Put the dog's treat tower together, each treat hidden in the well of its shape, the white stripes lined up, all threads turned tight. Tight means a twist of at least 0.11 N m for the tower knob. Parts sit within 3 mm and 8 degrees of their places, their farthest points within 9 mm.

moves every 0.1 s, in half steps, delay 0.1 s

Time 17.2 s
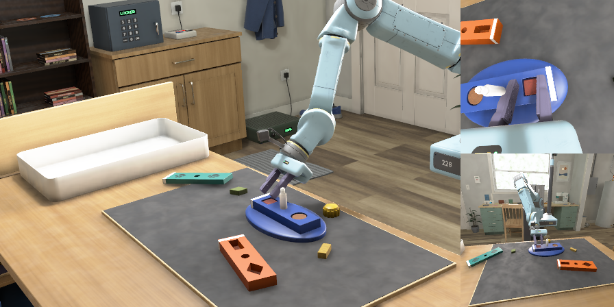C518 R510635591433561459448500585029e580540653

R479438459505510490500
R472468442507512490500e533482390
R470492438507510490503
R473502444502508492500
R477514452502506494500
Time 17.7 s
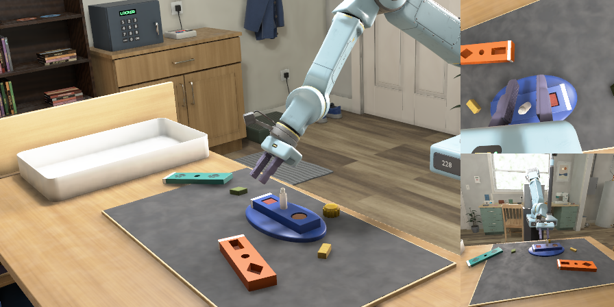C518 R503624578436569468455500589032e588535625

R479522459504506494500
R477520454504506494500
R477522452502506496500e525560393
R477526454502508494500e522570405
R475528452504508494500e515582417
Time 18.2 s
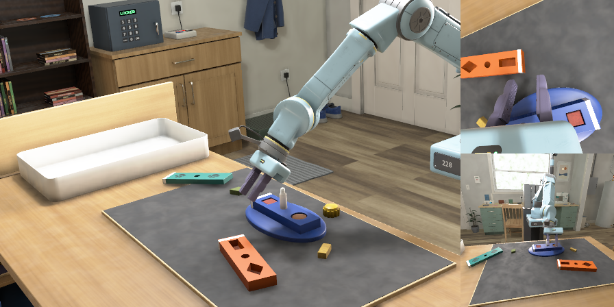C518 R497630566438574473461501592032e594550597

R473534452504508492500e506594432
R475536456502508492500e497594452
R482532469502506494500
R489520485502504496500
R494508498
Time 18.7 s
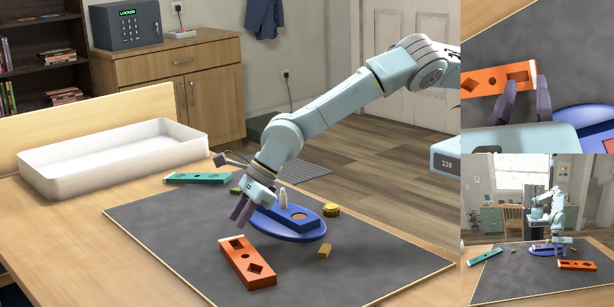C518 R492639555442579479467500594032e595569586

hold
hold
hold
hold
R496508500
R490516497
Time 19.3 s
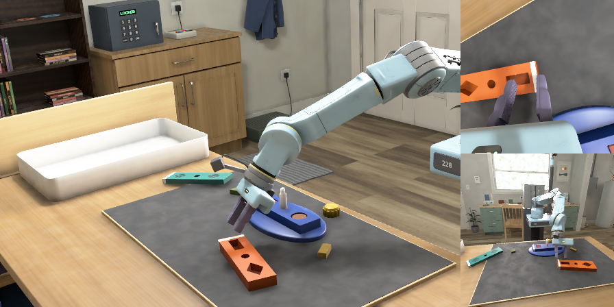C518 R491640555442579480467500595032e594571586

R490524497
R494528498
R498526498
R500520496
R500514498
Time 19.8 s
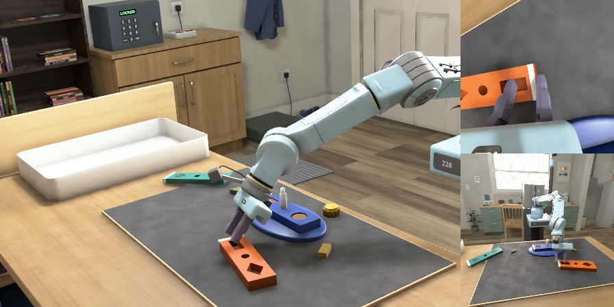C518 R489646554442579480468500595032e592577586

R500510498
hold
hold
R500500500500500500468
hold
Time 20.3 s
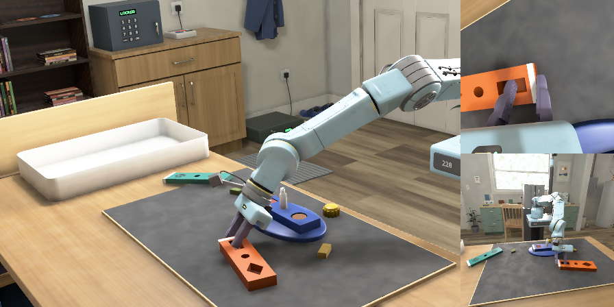C518 R489648554442579480468500595032e592578586

hold
hold
hold
hold
hold
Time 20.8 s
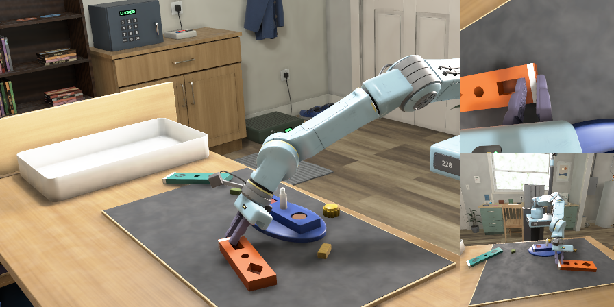C518 R489648554442579480468500595016e592578586

R500496500
R500490500
R500478500
R502470500
R502464500
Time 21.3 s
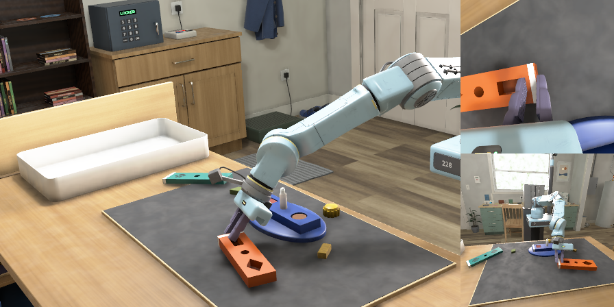C518 R489645554442579480468500595016e592577586

R500466500
R500474500
R500482500
hold
hold
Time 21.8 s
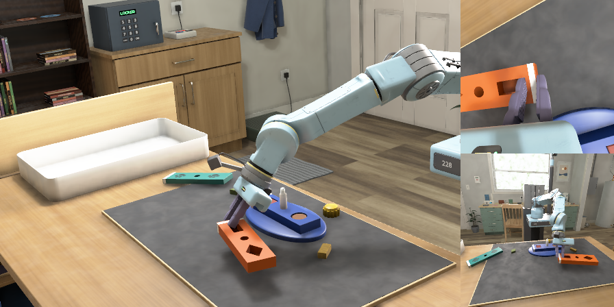C518 R489638554442579480468500595016e593572586

hold
R503492512498498500500
R510484529498494500500
R519472553498492500500
R526468568500490500500
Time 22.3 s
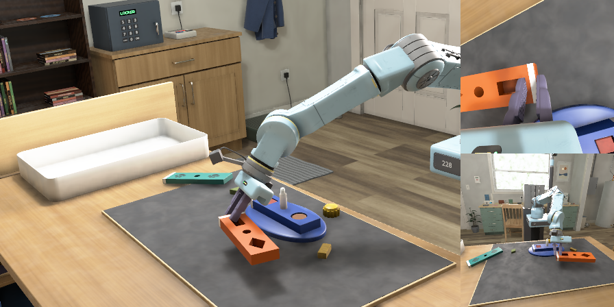C518 R491636558443579478465500594016e594568588

R531466574500490500500
R533464578498490500500
R533464576498490498500
R533466578500488498500
R533470580500488500500
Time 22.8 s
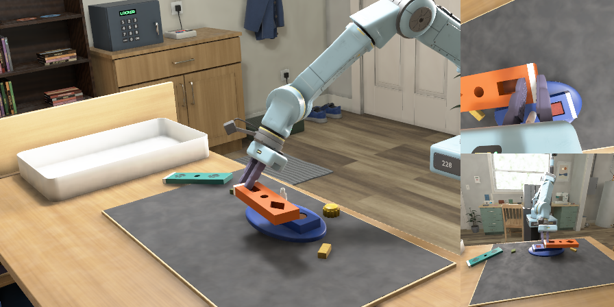C518 R499626578445579472455500589016e594542605

R531476580498490500500
R528492570498490498500
R521508553498492498500
R512516529498494500500
R503516512
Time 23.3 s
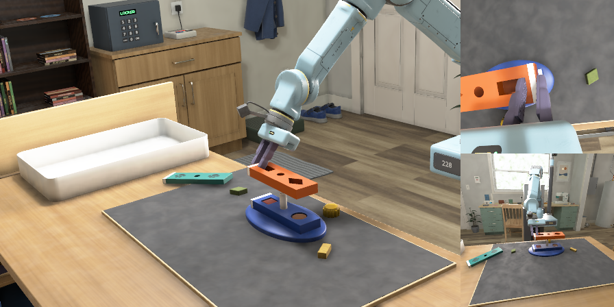C518 R507624596448578466446501584016e592529633

hold
R500504500
hold
hold
hold
hold
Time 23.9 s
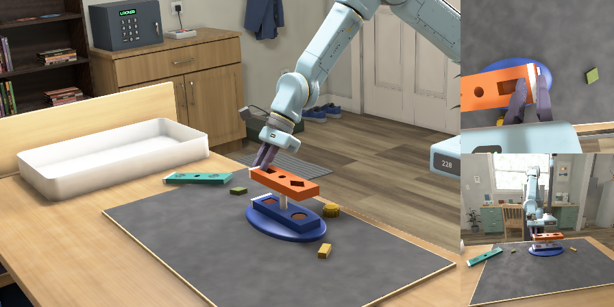C518 R507625597448578466446501584016e590530635

R500502500500498498500
R500508500e494504502
R500516498e487508509
R500522500e485512513
R500526500e483516519
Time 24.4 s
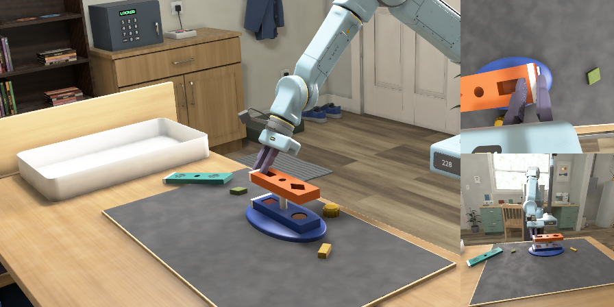C518 R507628597449579466446501584016e589531635

R500526500e481518523
R500526500e478520527
R500528500e478520529
R500526502e478522529
R500524500e480518527
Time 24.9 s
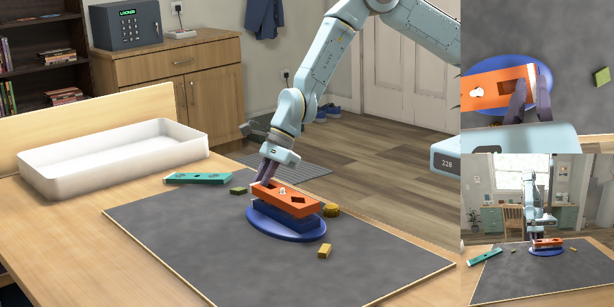C518 R507636597449579466446501584016e583537643

R502518500e485514519
R502510500500500500500e491508513
hold
R500506500500500500510
R498502502
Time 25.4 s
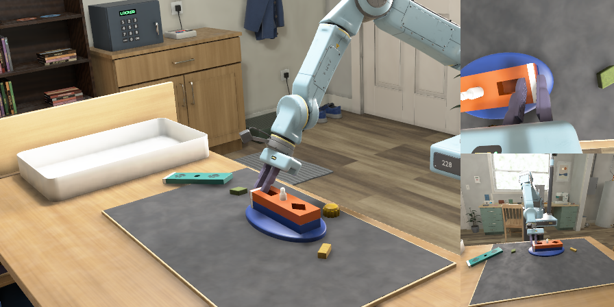C518 R507638597448579466446500584016e581539646

R498502504
hold
hold
hold
R500484500
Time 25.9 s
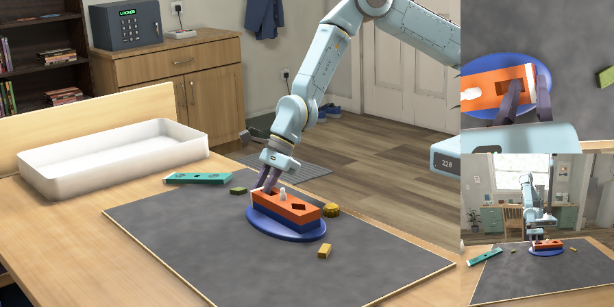C518 R506639597449579466446500584026e580539646

R500460502
R498430502498500504500
R495416510496500508500
R488436531493500510500
R483468549493500510500
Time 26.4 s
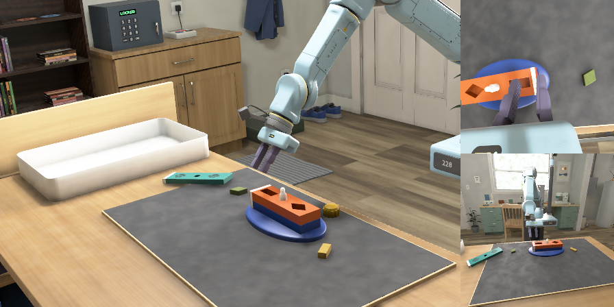C518 R506623599446576464445500584026e588531641

R478494557496500508514
R481512551496500508500
R483526545496500508500
R481532549496500508500
R479544553493500510500
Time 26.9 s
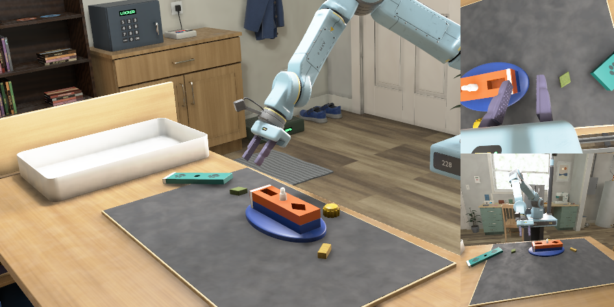C518 R500625613440570461446500584040e583537669

R474556560493500510500
R474558560493500510500
R479552543493498510500
R484540527496500508500
R489528513496500506500
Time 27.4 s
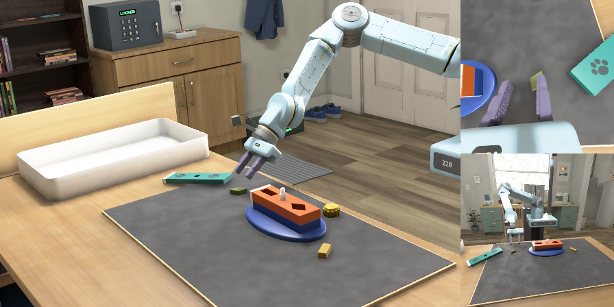C518 R494639627434562457446500584040e578561696

R496514502
hold
hold
R500500500
hold
R498502498
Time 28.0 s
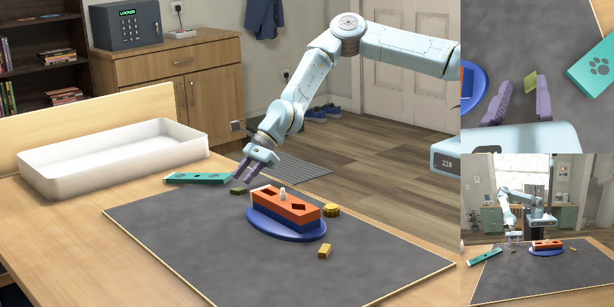C518 R493641628433560456446500584040e578569700

R492510494
R491520491
R492524494
R496522496500502500500
R500516496
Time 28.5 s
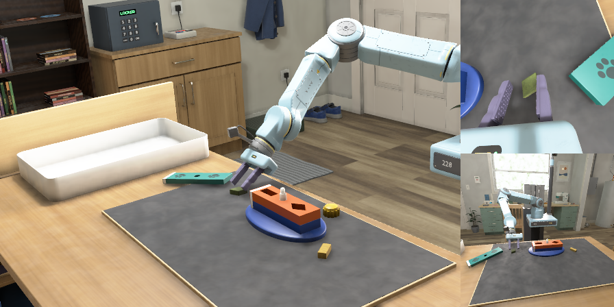C518 R491646627433560457446500584040e575573699

R502510498
hold
hold
R500500498500500500483
hold
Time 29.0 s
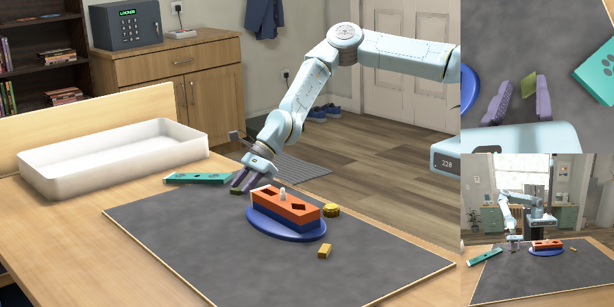C518 R491647626433560457446500584039e575575699

hold
hold
hold
hold
R500482500500504500500
R502462498500508500500
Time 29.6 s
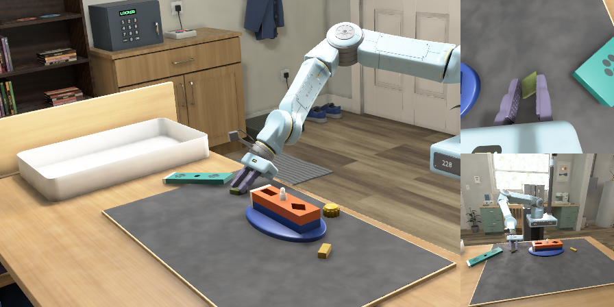C518 R491646626432560458447500585025e575574699

R511440487500518500500e507444480
R520428473500528500500
R529428454502532500500
R538444440502532500500
R545458429500532500500
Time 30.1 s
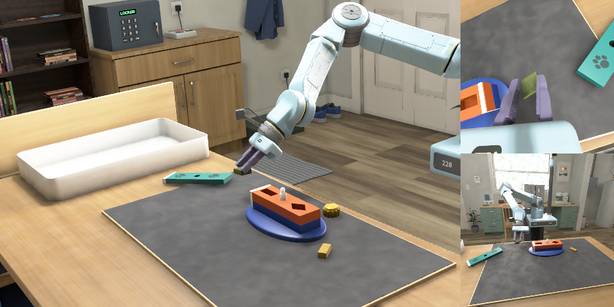C518 R498629617424560475469500595025e577558689

R547466425500532500500
R547474423500530500500e492466407
R547480423500530500500e492474403
R549484421502530500500e497476394
R549488421502530500500e501482390
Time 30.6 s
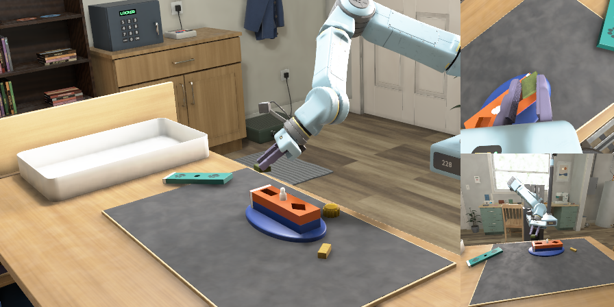C518 R510622598420560496495501600025e575550669

R549492419500530500500e505488384
R549498421500530500500e509494382
R549510423500532500500e511508384
R545522427500532500500e513520387
R536534444502528500500e510530404
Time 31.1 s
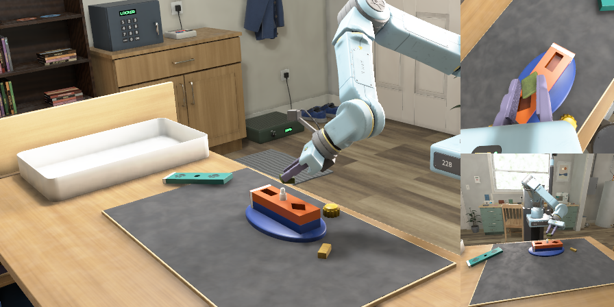C518 R523623576423560519524501597025e577548638

R522542465502524500500
R511536487500516500500
R504524494500510500500
R502512500
hold
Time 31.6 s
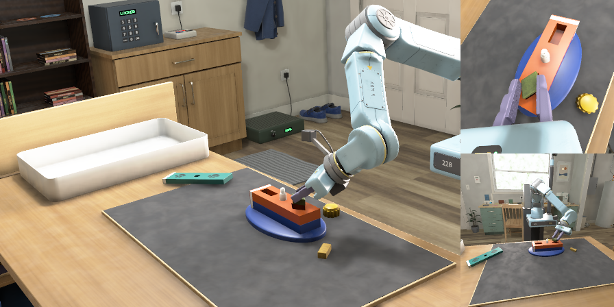C518 R528632570427560533540500591025e578555620

hold
hold
R498502498
R498506498
R498510498
R500512500500502500500
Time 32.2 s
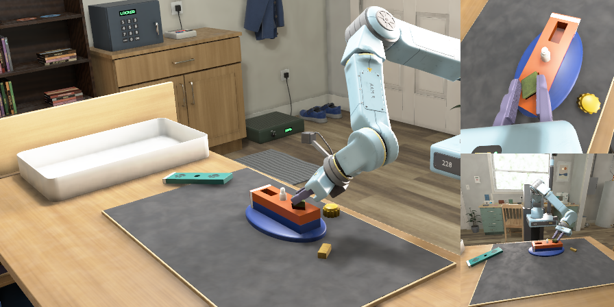C518 R528632570427560532540500592025e578556620

R500512500
R500508500
hold
R502502500500500500503
hold
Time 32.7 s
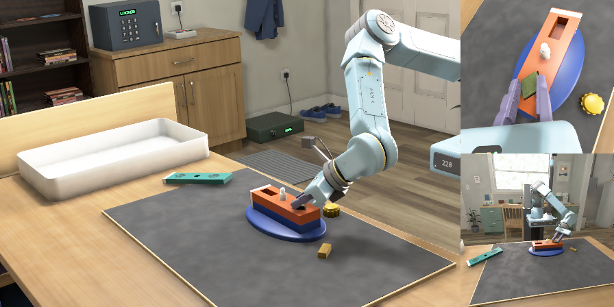C518 R528635570427560533541500591025e578557619

R500500500
hold
hold
hold
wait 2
R502482496
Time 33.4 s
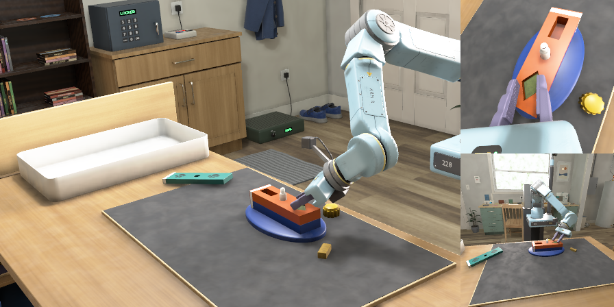C518 R528635570427560533541500591028e578557619

R507468488500498500500e508482501
R523474459e511496479
R536496430498498500500
R544518411
R543532415500498500528e523540425
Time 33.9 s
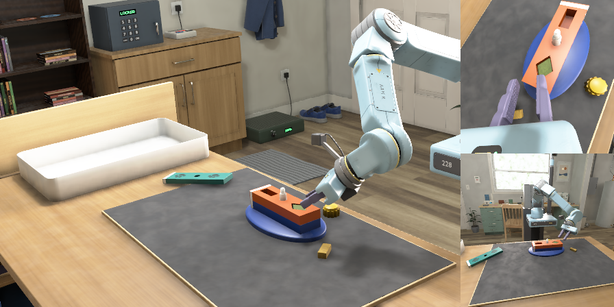C518 R535632556427561531540500592028e582558609

R537542426500496500500e516548439
R528540442e515544451
R514532465
R503524484
R498512498
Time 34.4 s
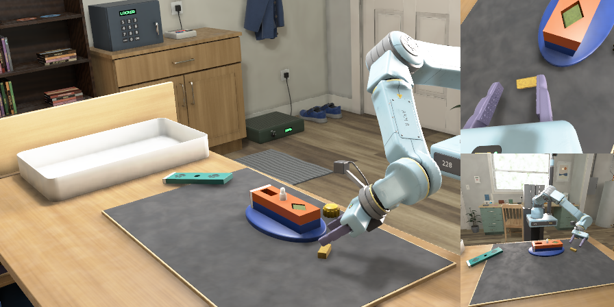C518 R541641543426561530538500592056e585568597

R500504500
hold
hold
R494508504
R488516505
R488522503
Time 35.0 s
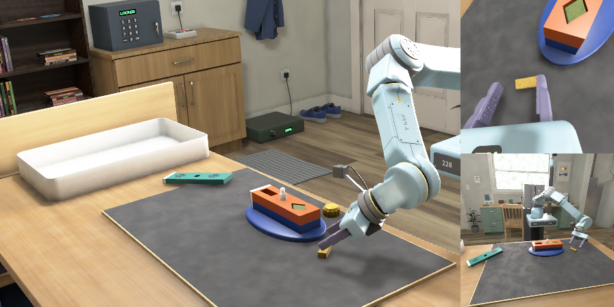C518 R540643543426561530538500592056e585569597

R492524501500498500500
R496520498
R498510498
R500504498
hold
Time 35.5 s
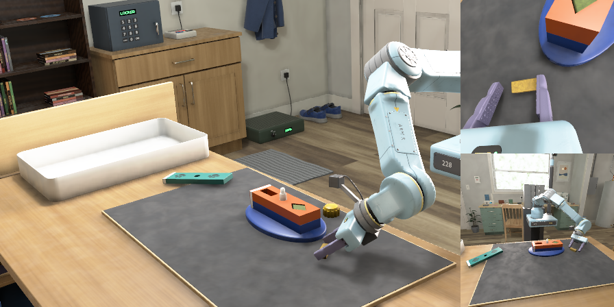C518 R538648543426560530537500593056e584573597

hold
R500500500500500500483
hold
hold
hold
hold
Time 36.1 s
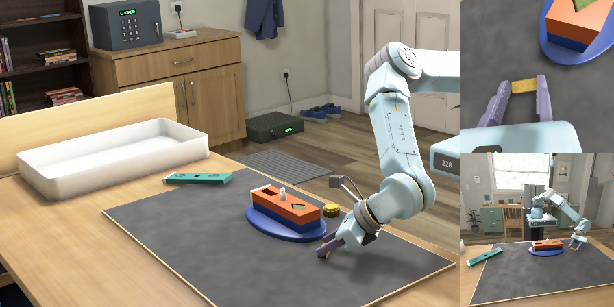C518 R538648543426560530537500593041e584573597

hold
R500482500500496500500e495490510
R498462504500490500500e490472525
R489436517500480500500e485446549
R478422529500470500500e479430575
R469428548500466500500e474432599
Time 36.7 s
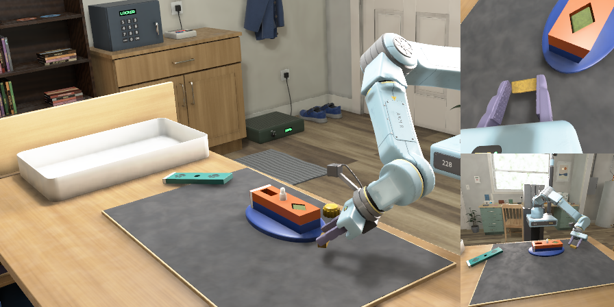C518 R537637546423560521526500596041e581562607

R462442566500464500500e473440615
R455454577500464500500e472454624
R455464579500466500500e476466629
R453476581500466498500e482478629
R453482583500466500500e488488629
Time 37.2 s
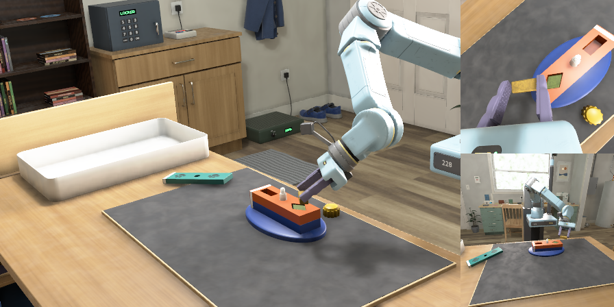C518 R526623564420560494493500600041e575550641

R453488585500466500500e492498628
R453494583500466500500e498508626
R453508581498466500500
R457522573498466500500
R469534550500468500500
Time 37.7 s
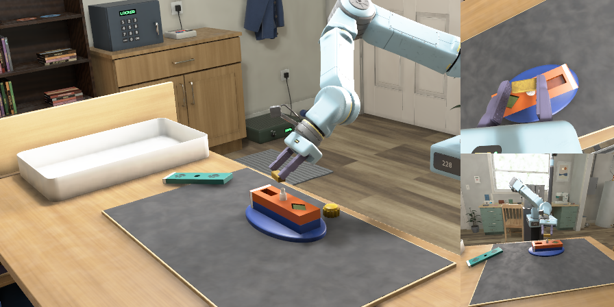C518 R513622587426560469461501592041e574553673

R480544529500474500500
R489538511500484500500
R496526506500490500500
R500512500
hold
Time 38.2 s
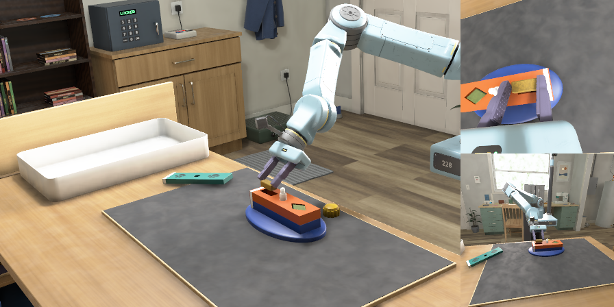C518 R509631593433560456445500584041e573561681

hold
R500504500
R498508500
R498512500
R500514500
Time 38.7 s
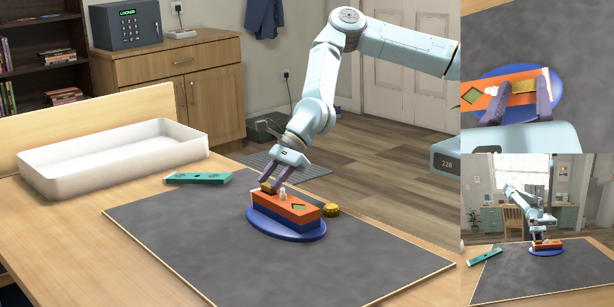C518 R509632593433560456445500584041e572562681

R500512500
R500508500
hold
R500502500500498500503
hold
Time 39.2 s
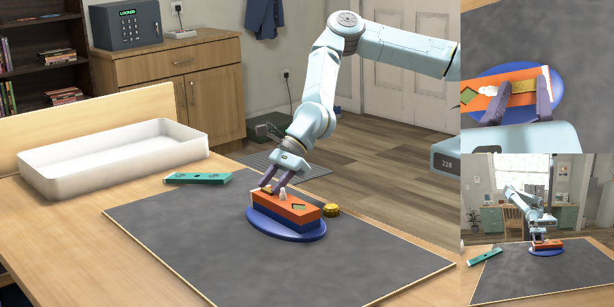C518 R509634593433560456445500583042e572564681

hold
hold
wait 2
R500484504500506498500e504488500
R495468512500512498500
R482462537500522498500
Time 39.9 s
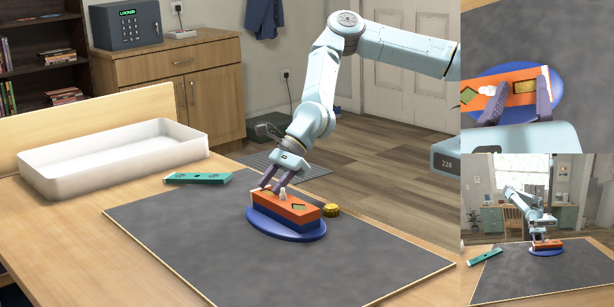C518 R509633593433560457446501584044e572564681

R468470564500532496500
R455484585500538494500
R448500593500538494528e509490515
R446512597500536496500
R446518599500536496500
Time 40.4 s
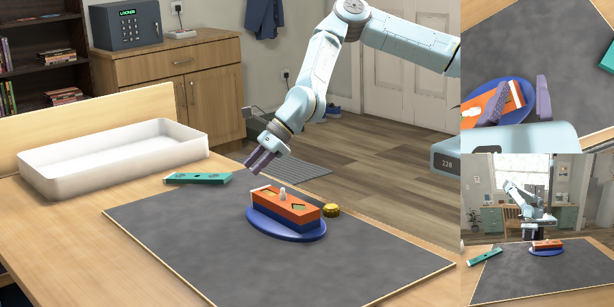C518 R498628613425563480476502597049e576556684

R444520599500536496500e495516510
R444524597498536496500e493522510
R446526597498536496500e492526505
R446526593498536496500e488530499
R446528591498538496500e486534495
